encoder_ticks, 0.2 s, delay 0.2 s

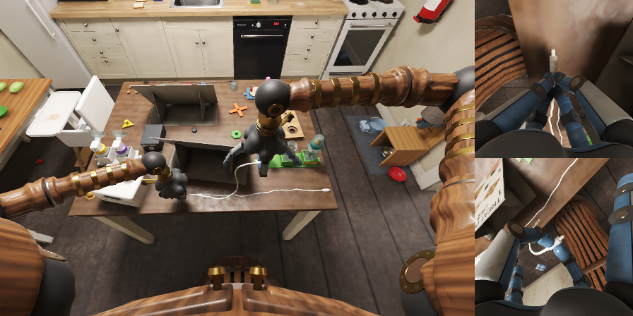R joints 40 86 -98 133 82 -87 -86, 467 -78 342, 0 0 -100, -100 1 0, 6, tips 0 -12 163, 129 0 171, 0 13 163, -116 0 177. L joints 72 65 -125 117 -126 69 103, 471 256 55, 0 -12 -99, 70 70 -9, 1, tips 0 11 182, 10 0 184, 0 -9 183, -9 1 183. Torso joints 590. Base. Head 0 57. Camera 107 2 941, 54 0 -84, 0 -100 0
2498,3030,938,3562,2982,1058,1074,6,0,-12,163,129,0,171,0,13,163,-116,0,177,2864,2783,628,3374,616,2827,3215,1,0,11,182,10,0,184,0,-9,183,-9,1,183,590,0,0,2048,2048,2699

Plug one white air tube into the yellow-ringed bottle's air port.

2595,2990,817,3565,2866,1115,1003,0,0,-8,160,130,0,171,0,7,159,-116,0,177,2845,2783,633,3382,604,2854,3243,0,0,-8,171,-18,0,168,0,17,169,18,0,169,588,0,0,2048,2047,2700
